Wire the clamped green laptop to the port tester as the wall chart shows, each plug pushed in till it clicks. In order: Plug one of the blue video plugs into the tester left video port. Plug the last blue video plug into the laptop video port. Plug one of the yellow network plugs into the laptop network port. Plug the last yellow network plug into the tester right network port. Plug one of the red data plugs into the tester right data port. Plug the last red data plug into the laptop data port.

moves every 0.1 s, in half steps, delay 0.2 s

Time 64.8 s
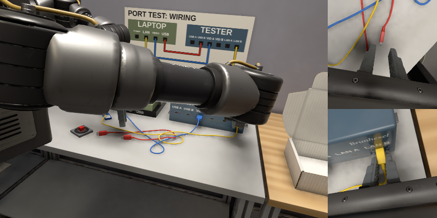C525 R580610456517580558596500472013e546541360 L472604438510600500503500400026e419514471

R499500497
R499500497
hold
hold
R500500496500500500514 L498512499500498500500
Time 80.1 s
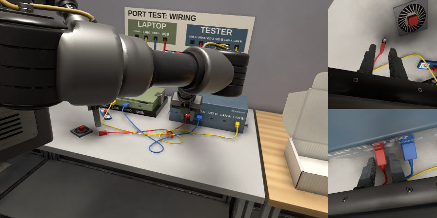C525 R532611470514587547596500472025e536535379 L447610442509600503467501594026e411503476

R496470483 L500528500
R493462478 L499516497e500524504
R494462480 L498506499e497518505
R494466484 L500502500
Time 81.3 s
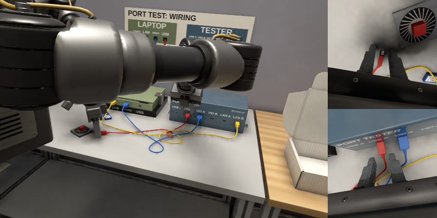C525 R531601465514587547596500472025e540530375 L447619442509600502468501595016e411510477

hold
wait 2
R492498497498496503504 L500488500
R483496496493490507500 L500474500
R473494497490486512500 L500454500
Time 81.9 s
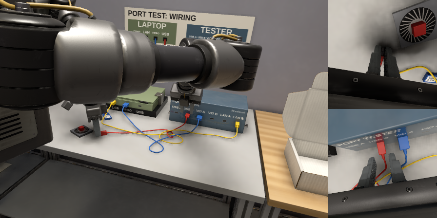C525 R530601464513588546596500473026e540530375 L447618442509600502468501595008e411509477

R464492496490482515500 L502442501501502498500
R457490493490478520500 L509440508506512494500
R452490493488474523500 L517446514511524490500
R452490493488474523500 L522462517513532487500
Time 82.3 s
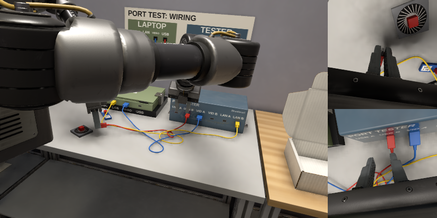C525 R523599464498591541598509485029e539528377 L448607443511599504471500596008e409500476

R449490493489474524500 L524478518513534487500
R449490493491472525500 L525490521515534488500e496488500
R449490493493472526500 L525492521516532486500e499492497
R449490493494474527500 L526494519518532488500
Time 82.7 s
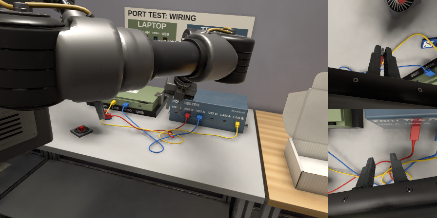C525 R514597462478592532597523500029e537527380 L452602446520598509491493599008e407496476

R449490493494474527500 L524496518519532489500
R448490492494474527500 L524498518519532489500
R449490493496474528500 L523496520519532489500
R449490493499476528500e480492527 L523496520521532490500
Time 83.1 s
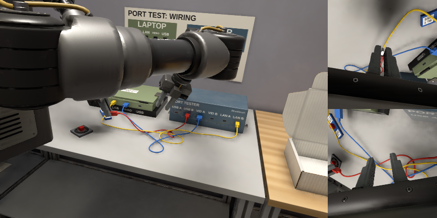C525 R503595461453586520588544519029e532527386 L458601450532593516516478596008e407495476

R451490495500476529500e475490524 L524496518523532491500
R455488492501478527500e476496525 L524494518523530491500
R458490492501480527500e473502523 L524494518523528491500
R464492493502484523500 L525496521524528492500e491524513
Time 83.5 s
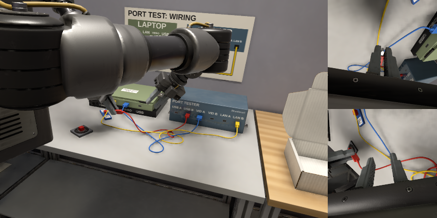C525 R492593460434574510573560533029e527526391 L463600454542588522535462586008e407496477

R469494497502488518500 L524498518524528492500e486530517
R475496498502490516500 L524496518526528493500e489526514
R483496496502494511500 L524496518526528493500e496516507
R492496497501496506500 L522496517528526494500e497514505
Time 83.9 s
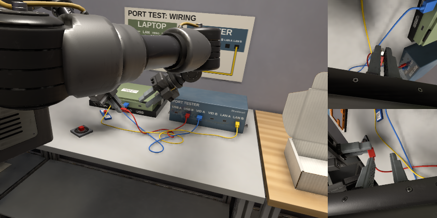C525 R486591459423564505560569540029e523527395 L468599458552581527548446569008e405501479

L521496516525522495500e491524511
R500500500 L517496514522518495500e483530515
L514498511517516496500e484524514
L512498508514512497500e494514506
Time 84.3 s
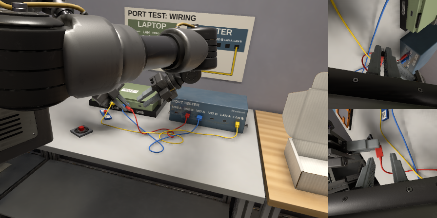C525 R485591458422562504558570542029e522527395 L473599462559574532556434550008e403505481

L508498505511508498500
hold
hold
hold
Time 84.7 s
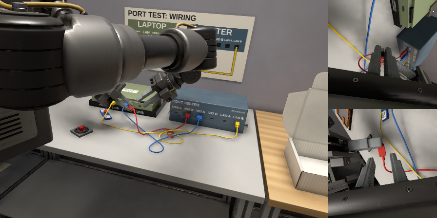C525 R485591458422562503558570541029e522527395 L474598463562571533558429541008e402507482

R491506499
R483514496499500502500
R473524494
R467530495502500501500
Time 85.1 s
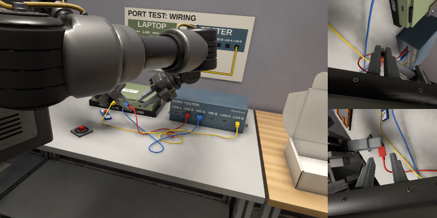C525 R484592458422562503558570541029e522527395 L474598463563571533558429541008e402507482

R467528495502500501500
R475520498
R483512501
R487508501
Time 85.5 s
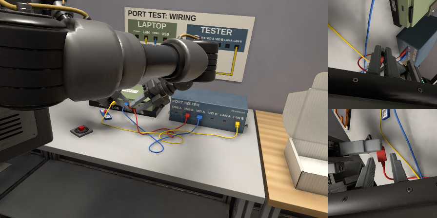C525 R477598457421561504557571542029e523534394 L474598463563571533558429541008e402507482

hold
hold
hold
R500500500500500500470
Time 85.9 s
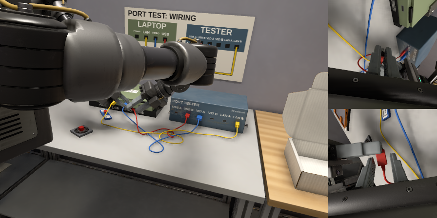C525 R476599457421561504557571542029e522535394 L474598463563571533558429541008e402507482

hold
hold
hold
hold
hold
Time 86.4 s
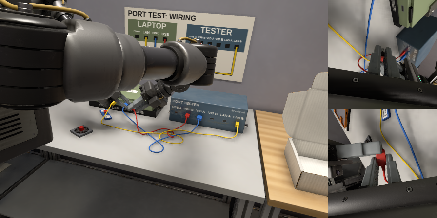C525 R476599458421561504557571542015e522535394 L474598463563571533558429541008e402507482

hold
hold
L500500500500500500518
hold
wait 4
